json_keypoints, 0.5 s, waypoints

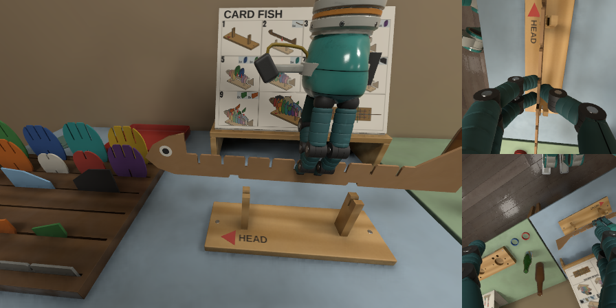R 317 -196 485, 0 0 -100, 0 100 0, 126, tips 0 -75 146, 12 74 147, -12 74 147. L 420 66 137, -6 -2 -100, 89 45 -7, 0, tips 0 8 145, 12 -7 146, -12 -7 146. Base. Head 32 32. Camera 184 47 282, 72 44 -53, 52 -85 0
{"right": {"points": [316.0, -196.1, 604.5, 316.5, -269.4, 484.6, 316.6, -123.3, 484.4], "thumb": [0.0, -74.9, 145.6], "index": [11.5, 73.6, 146.7], "middle": [-11.5, 73.6, 146.7]}, "left": {"points": [427.3, 69.2, 256.7, 428.9, 70.9, 136.4, 411.0, 61.9, 137.7], "thumb": [0.0, 7.7, 144.6], "index": [11.5, -7.2, 145.9], "middle": [-11.5, -7.2, 145.9]}, "base": [0.0, 0.0, 0.000], "head": [0.552, 0.560]}

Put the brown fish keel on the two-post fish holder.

{"right": {"points": [316.0, -195.8, 604.5, 316.4, -269.0, 484.6, 316.6, -122.9, 484.4]}, "left": {"points": [430.2, 54.1, 246.6, 432.3, 55.4, 126.2, 414.5, 46.4, 127.5], "thumb": [0.0, -4.7, 138.0], "index": [11.5, 2.8, 141.0], "middle": [-11.5, 2.9, 140.9]}, "base": [-0.1, 0.2, 0.000], "head": [0.550, 0.558]}
